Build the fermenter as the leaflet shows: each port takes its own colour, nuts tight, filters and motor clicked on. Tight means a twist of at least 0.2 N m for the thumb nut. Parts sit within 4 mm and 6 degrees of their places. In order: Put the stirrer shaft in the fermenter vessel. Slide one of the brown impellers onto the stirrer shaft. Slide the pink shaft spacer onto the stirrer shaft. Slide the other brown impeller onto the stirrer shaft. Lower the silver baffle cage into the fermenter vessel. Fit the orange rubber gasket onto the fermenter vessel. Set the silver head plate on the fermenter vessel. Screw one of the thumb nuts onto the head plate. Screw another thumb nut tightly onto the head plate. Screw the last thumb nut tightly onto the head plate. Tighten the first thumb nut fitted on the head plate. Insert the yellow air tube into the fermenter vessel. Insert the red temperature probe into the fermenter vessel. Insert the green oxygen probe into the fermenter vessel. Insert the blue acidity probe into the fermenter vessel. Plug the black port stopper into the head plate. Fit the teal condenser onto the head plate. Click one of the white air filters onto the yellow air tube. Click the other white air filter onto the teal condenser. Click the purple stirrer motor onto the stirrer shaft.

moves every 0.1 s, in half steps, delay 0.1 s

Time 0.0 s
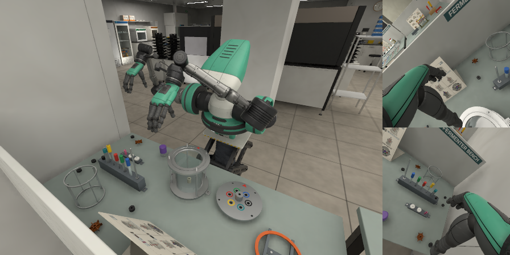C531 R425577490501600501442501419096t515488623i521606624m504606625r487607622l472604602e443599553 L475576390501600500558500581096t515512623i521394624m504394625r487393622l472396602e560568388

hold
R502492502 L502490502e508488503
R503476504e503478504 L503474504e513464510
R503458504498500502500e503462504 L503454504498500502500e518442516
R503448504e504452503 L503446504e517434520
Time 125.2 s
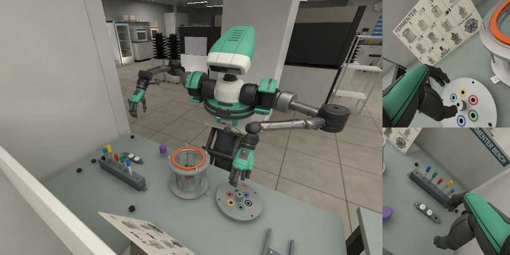C531 R425611480500600500455500411066t515506624i524587625m506587625r490540566l478539559e468566579 L550642381501600500550500586052t515487624i524420626m506419625r490460566l479461560e646583408

L526550487
L511536495500502500500
L502520498
hold
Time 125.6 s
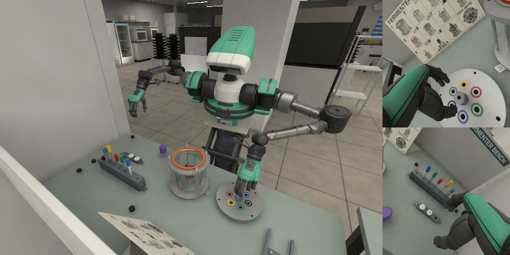C531 R425611480500600500455500411066t515506624i524587625m506587625r490540566l478539559e469566579 L555651378500600500553500585052t515487625i524420626m506419625r490460566l479461560e651586412

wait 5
L500498500
hold
hold
hold
L497518504
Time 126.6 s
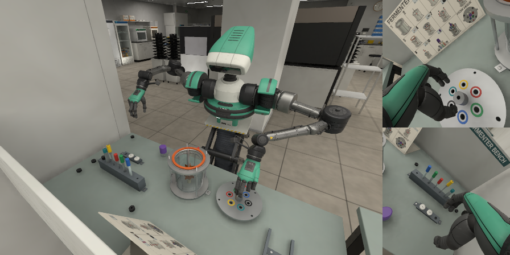C531 R425611480500600500455500411066t515506624i524587625m506587625r490540566l478539559e468566579 L555652378500600500553500585052t515487624i524420626m506419625r490460566l479461560e651587412

L497536506
L499548506
L499550504e491508493
L500544502
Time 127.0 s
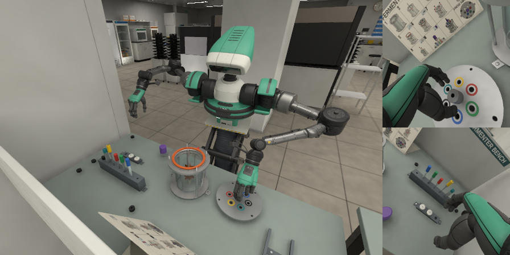C531 R425611480500600500455500411066t515506624i524587625m506587625r490540566l478539559e468566579 L555659379500600500553500585052t515487625i524420626m506419625r490460566l479461560e650589412

L500536500
L500520502
hold
L500500500
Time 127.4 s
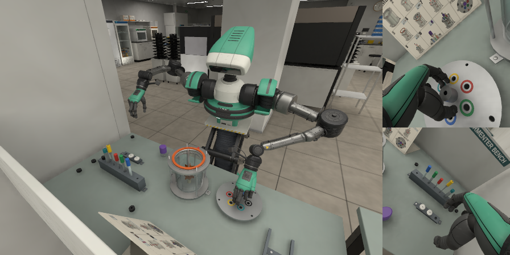C531 R425611480500600500455500411066t515506624i524587625m506587625r490540566l478539559e469567579 L555666380500600500553500585052t515487625i524420626m506419625r490460566l479461560e648590410

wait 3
Lt500493500i500506500m500506500
Lt500487500i500511500m500511500
Lt500487500i500512500m500512500
Lt500489500i500512500m500512500
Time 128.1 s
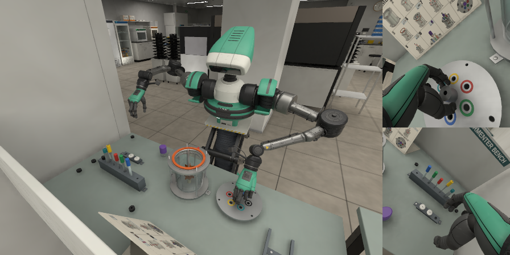C531 R425611480500600500455500411066t515506624i524587625m506587625r490540566l478539559e469567579 L555666380500600500553500585036t515478625i524427626m506427625r490460566l479461560e648590410

Lt501494498i500503499m500502499
Lt502483495i499505498m500504497r500500497l500500498
Lt503474491i498509496m500508495l501500497
Lt503473490i498512496m499511495r500500497
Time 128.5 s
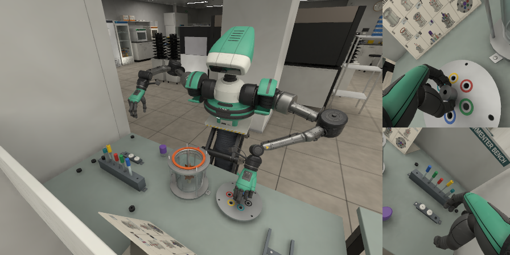C531 R425611480500600500455500411066t515506624i524587625m506587625r490540566l478539559e469567579 L555666380500600500553500585026t515474624i524432625m506432624r490460564l478461558e648590410

Lt502473490i498513496r500500497l501499497
Lt503470489i498517495m499515495r500500497
Lm500515495r500500497l500500498
Lr500500497l500500498
hold
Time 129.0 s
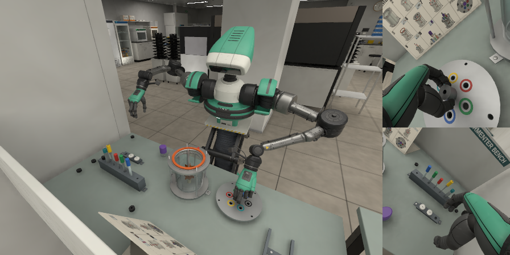C531 R425611480500600500455500411066t515506624i524587625m506587625r490540566l478539559e469567579 L555666380500600500553500585025t515473624i523433625m505433624r490460560l479460555e648590410

L500494500t502472490i498515496m500513495r500499498l500499498
L500488500t502474491i498514496m500512496l500499498
L500478500r500499499
L500462502t502476492i499513496m500511496r499499499l500499499
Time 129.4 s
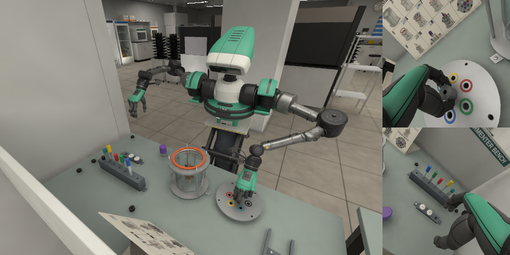C531 R425611479500600500455500411066t515506624i524587625m506587625r490540566l478539559e469567579 L555666379500600500553500585025t515473624i523433625m506433625r490459558l479459552e648590410

L498446502t502477492i499512496l500499499
L498424502t501478493r499499499
L498410500t501479494i498511497m499510496r500499499
L496400501r500498499
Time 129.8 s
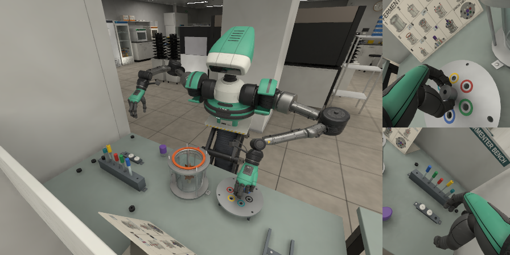C531 R425611479500600500455500411066t515506624i524587625m506587625r490540566l478539559e469567579 L555656379500600500553500585025t515473624i524433625m506433625r490458557l478458551e650588412

L492394503t502479494e500468500
L487388504e493466495
L479390505t503480494e487464490
L471398508
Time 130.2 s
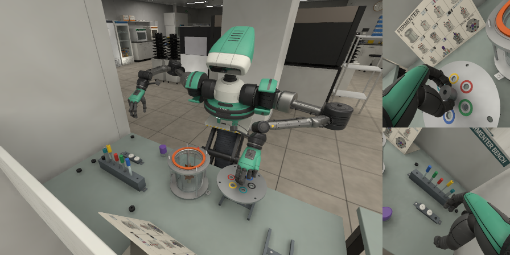C531 R425611479500600500455500411066t515506624i524587625m506587625r490540566l478539559e469567579 L553634380500600500553500585025t514473624i524433625m505433625r490457556l478458551e651582412

L460410513i498510497
L449428518
L439442520
L432456523
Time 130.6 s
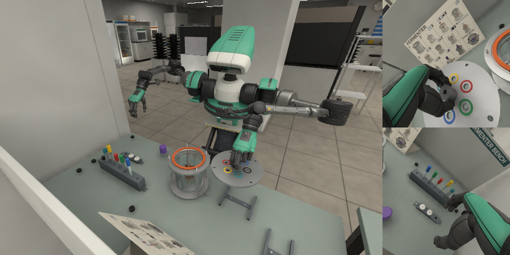C531 R425611480500600500455500411066t515506624i524587625m506587625r490540566l478539559e468566579 L545616382500600500553500585025t515473624i523433625m505433625r490457556l478458551e643575407

L432468525t502479493i499511497e435470473
L436476524500500502500
L447484521
L457488517
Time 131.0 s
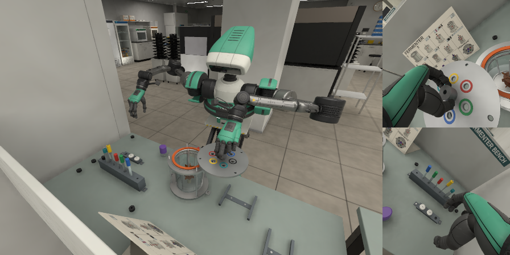C531 R425611480500600500455500411066t515506624i524587625m506587625r490540566l478539559e468566579 L531610386500600500553500585025t515473624i524433625m505433625r490457556l478458551e629570401

L472490510
L483492508
L491492505t502478493i498512496m501511495
hold
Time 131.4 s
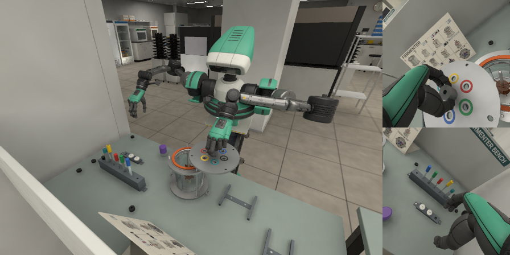C531 R425611480500600500455500411066t515506624i524587625m506587625r490540566l478539559e469566579 L524609389500600500553500585025t515473624i524433625m505433625r490457556l478458551e622568399

hold
hold
hold
hold
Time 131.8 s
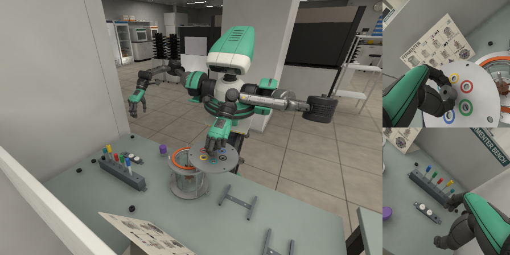C531 R425611480500600500455500411066t515506624i524587625m506587625r490540566l478539559e468566579 L523609389500600500553500585025t515473624i524434625m507433625r490457556l478458551e621568399

L502496502
hold
hold
hold
L484494514
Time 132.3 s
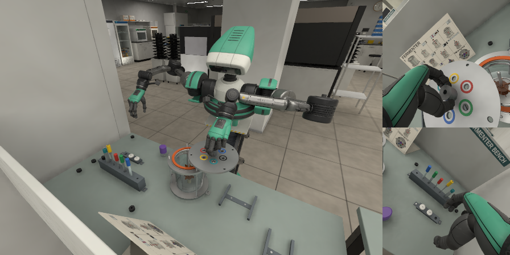C531 R425611479500600500455500411066t515506624i524587625m506587625r490540566l478539559e468566579 L524609389500600500553500585025t515473624i524434625m507433625r490457556l478458551e621568399

L464494526
L449496536498498500500e442482494
L442496539
L442494541
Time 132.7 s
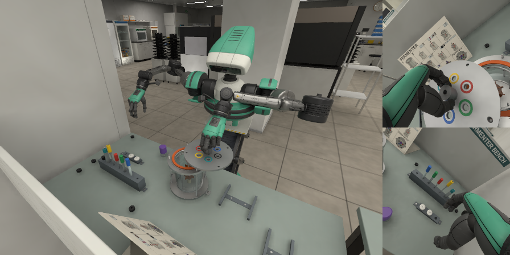C531 R425611479500600500455500411066t515506624i524587625m506587625r490540566l478539559e468566579 L517609393500600500552500585025t514473624i524434625m507433625r490457556l478458551e614567398

L442494541500498502500
L444496541
L446496539
L458502531498498500500e448488509
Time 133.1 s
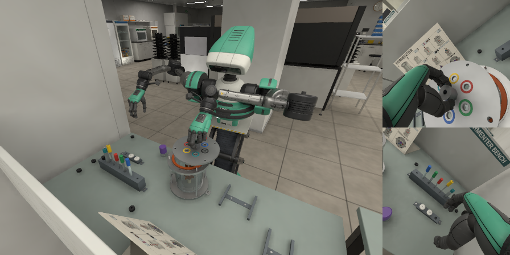C531 R425611479500600500455500411066t515506624i524587625m506587625r490540566l478539559e468566579 L505609402499600500551501586025t514473624i524434625m507433625r490457556l478458551e600565398

L473508521
L489512511
L497514504
L502516500
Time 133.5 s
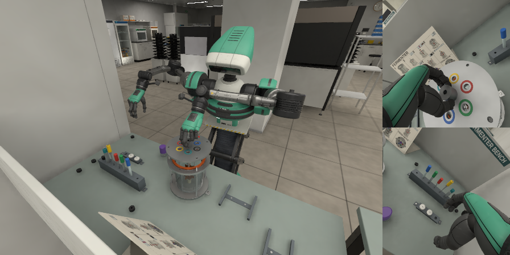C531 R425611480500600500455500411066t515506624i524587625m506587625r490540566l478539559e469567579 L498612406500600499550501586025t514473624i524434625m507433625r490457556l478458551e591564400

L502516500500500502500
L500520500
L500524500t503477493m499511496
L500524500
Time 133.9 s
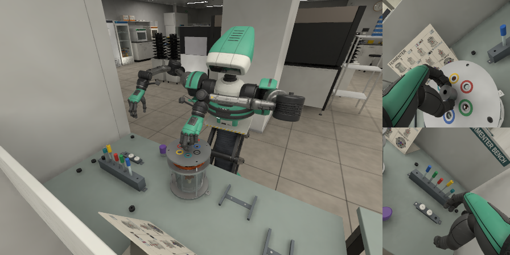C531 R425611480500600500455500411066t515506624i524587625m506587625r490540566l478539559e469567579 L498616406499600499550501586025t514473624i524434625m507433625r490457556l478458551e591567399

L502518500
L502514500
L502514500
L500514500
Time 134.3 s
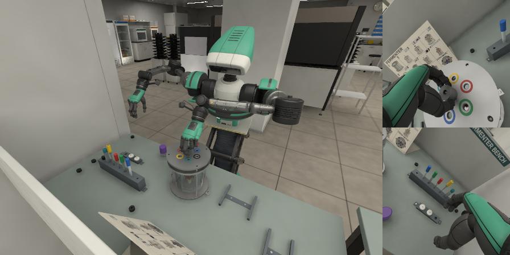C531 R425611480500600500455500411066t515506624i524587625m506587625r490540566l478539559e469567579 L498622406499600499550501586025t515473624i524434625m506433625r490457556l478458551e591569398

L500512502
hold
L502498502
hold
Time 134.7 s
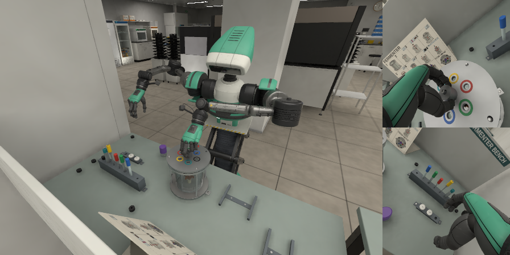C531 R425611479500600500455500411066t515506624i524587625m506587625r490540566l478539559e469567579 L498625406499600499550501586025t515473624i524434625m506433625r490457556l478458551e591571398

hold
Rt500506500i500494500m500494500 L500500500t501489497i499506498m500506498
Rt500512500i500488500m500489500 Lt500501500i500501500m500501500
Rt500506500i500493500m500492500 Li500499500m500499500
Rt500509500i500496500r500500499 Lt500501500i500498500m500498500
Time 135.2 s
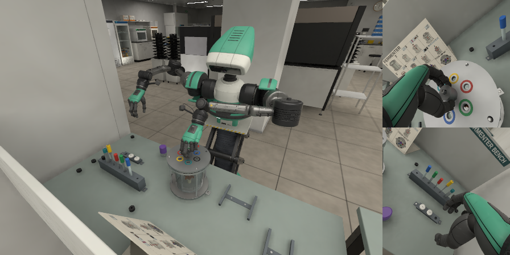C531 R425611480500600500455500411051t515514624i524579625m506580625r490540566l478539559e469567579 L498625406499600499550502586028t515475624i524433625m506432625r490457556l478458551e591571398

Rt500500501i500498500m500498500 Lt500501500i500498500m500498500
Rt500503500i500497500m500497500 Lt500502500i500497500m500497500
Rt500508499i500495500m500495499 Lt500509500i500492500m500492500r500502504l500501503
Rt501520495i499490498m500490497r500500497l501501498 Lr500501503
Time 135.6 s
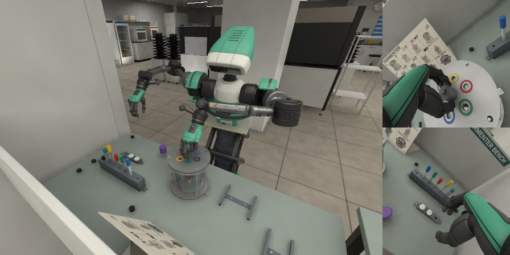C531 R425611480500600500455500411044t515517625i524576625m506576625r490540566l478539559e469567579 L498625406499600499550502586032t514477624i524430625m506429625r490457556l478458551e591571398

Rt500503500i500499500m500499500r500500501l501500500 Lt501506500r500502507l501502506
Rt500493501i500503500r500500501 Lr500500504l500501503
Rm500505502 Li500499500r500500504l500500503
Rl500500501 Lr500500502l500500502
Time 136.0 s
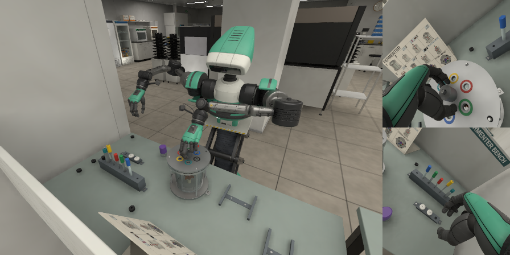C531 R425611480500600500455500411037t515522624i523574625m506574625r490540566l479539559e469567579 L498625406499600499550501586046t515484624i524423625m506423625r490459562l478460556e591571398

Lt500499500r500500502
hold
Lr500501501l501500501
Lr500501501
R502502488
R506506467 Lr500500501l500501501
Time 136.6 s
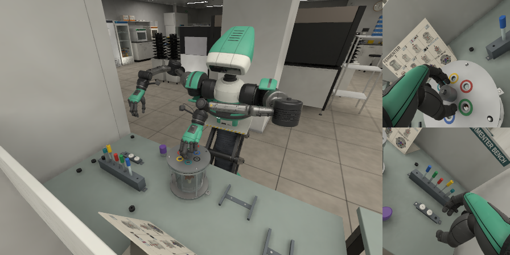C531 R425611480500600500455500411041t515519624i523575625m506575625r490540566l479539560e469567579 L498625406499600499550501586046t515484624i524423625m506423625r490459565l479460559e591571398

R510512441500496500500 L500486500r500500501e502486502
R513516419500494500500 L500466500
R517518403500492500500 L504454499
R520520392500488500500 L508456497
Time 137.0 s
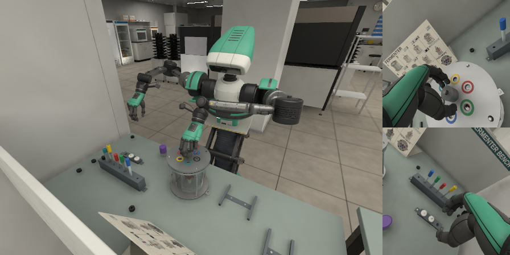C531 R427613468500600500457500410041t515519624i523575625m506575625r490540566l479539560e459567572 L498622406499600499550502586046t515484624i524423625m506423625r490460566l478461560e591569399

R521518386500486500500 L523464493
R521518384498486502500 L546470484
R519522386498486502500 L572474473e575492496
R519524386500486502500 L593474466502498498500e599492499
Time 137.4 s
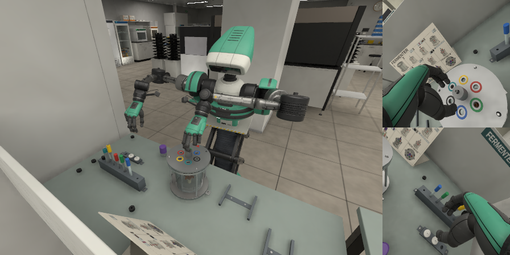C531 R431618445500600500466501406041t515519624i523575625m506575625r490540566l479539560e441577552 L503614404499600499550502587046t515484624i524423625m506423625r490460566l478461560e597566398

R517528387500486502500e467572383 L608474464
R513532387498488502500e481556383 L614476463
R511536388498488502500e494548390 L616476463500498500500
R508544392500488502500e504546392 L618482463
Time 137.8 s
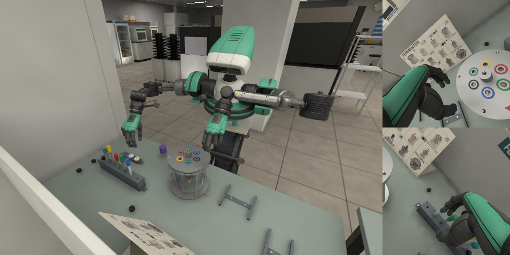C531 R435624421501600500475500403041t515519624i523575625m506575625r490540566l479539560e433592527 L524609397499600499549501587046t515484624i524423625m506423625r490460566l478461560e621566400

R506546394500488502500e512538397 L618482463
R504552394498488502500 L620486465
R502556395498488502500 L620490465500498498500
R499558399498490502500 L619494467
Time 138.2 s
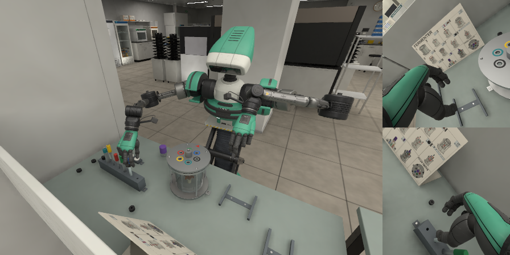C531 R436634398501600501484501401041t515519624i523575625m506575625r490540566l479539560e436601504 L549605390499600499549501587046t515484624i524423625m506423625r490460566l478461560e647572410

R496562405498490502500 L621498472502498498500
R496564411498490502500 L622502476
R494560423497490504500 L622506478500498498500
R494552439497492504500 L623512482500498498500
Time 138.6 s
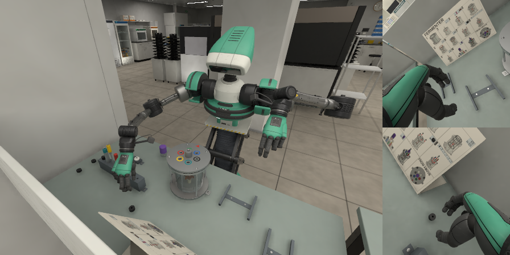C531 R437647377502600501492501400041t515519624i523575625m506575625r490540566l479539560e445605484 L575605383499600500547501588046t515484624i524423625m506423625r490460566l478461560e666580429

R493542461497494504500 L622516490e545540603
R494534483 L622518496502496500500e535540603
R495522495 L615516501e522538596
L606514504e511532584
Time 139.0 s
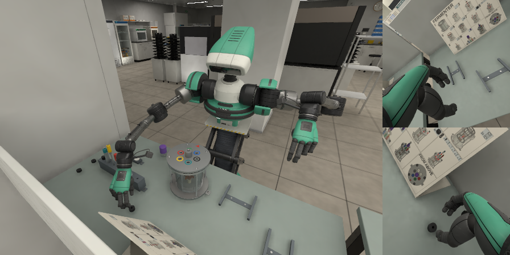C531 R436657368500600501497501400041t515519624i523575625m506575625r490540566l479539560e452607474 L601608381499600500546501589046t515484624i524423625m506423625r490460566l478461560e676588451

R498504502500500500500 L588512504e506526565
L566506501e501516540
L540504501500498498500
L518502500
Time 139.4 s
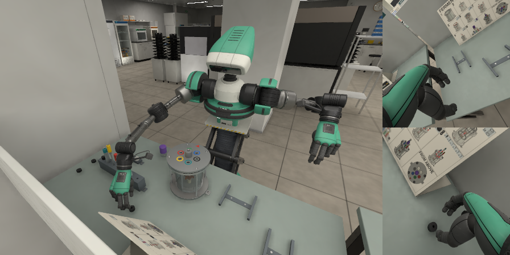C531 R436658368500600500497500400041t515519624i523575625m506575625r490540566l479539560e453607474 L620611382499600500545500589046t515484624i524423625m506423625r490460566l478461560e677594466

hold
hold
hold
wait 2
L498498500
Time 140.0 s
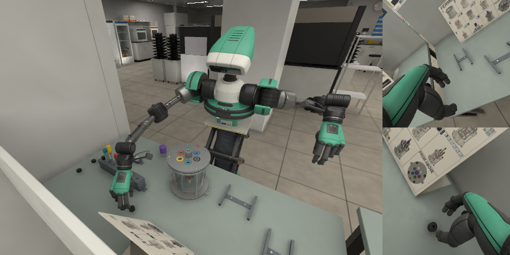C531 R436659368500600500497500400041t515519624i523575625m506575625r490540566l479539560e453607474 L623611382500600500544500590046t515484624i524423625m506423625r490460566l478461560e677595467

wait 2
L500500500
R500498502
R500502502
R500518502
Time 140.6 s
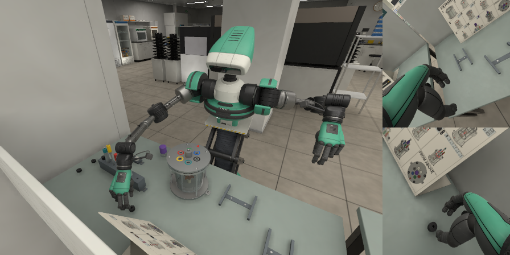C531 R435658368500600500497500400041t515519624i523575625m506575625r490540566l479539560e452607474 L622611381500600500544500590046t515484624i524423625m506423625r490460566l478461560e677594467

R499534504
R499546506
R501550504
R502546502
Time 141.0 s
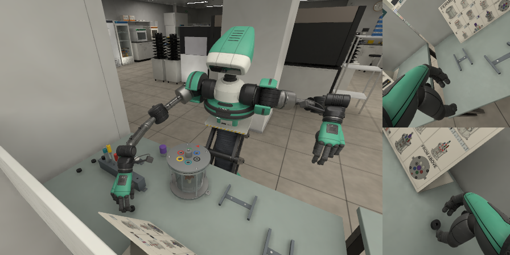C531 R435665369500600500497500400041t515519624i523575625m506575625r490540566l479539560e453609474 L622611381500600500544500590046t515484624i524423625m506423625r490460566l478461560e677594467

R500536500
R500522500
hold
hold
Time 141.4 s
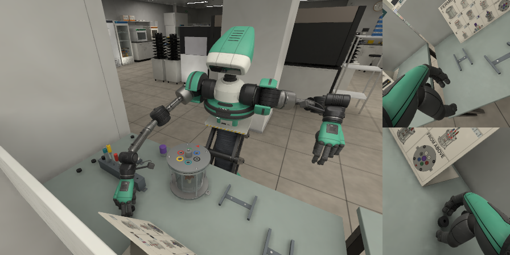C531 R436673369500600500497500400041t515519624i523575625m506575625r490540566l479539560e456612473 L622611381500600500544500590046t515484624i524423625m506423625r490460566l478461560e677594467

hold
Rt500506500i500496500m500494500
Rt500512500i500490500m500489500
Rt500512500i500489500m500488500
Rt500506500i500490500m500494500
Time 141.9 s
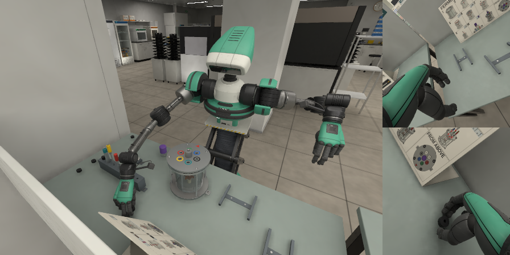C531 R435673369500600500497500400027t515526624i523568625m506567626r490540566l479539560e456612473 L622611381500600500544500590046t515484624i524423625m506423625r490460566l478461560e677594467

Rt500503500i500496500m500495500
Rt500500499i500501500m500498499
Rt501511497i499497499m500494498r500500499l500500499
Rt502521493i499492497m500491495r500500497l500500497
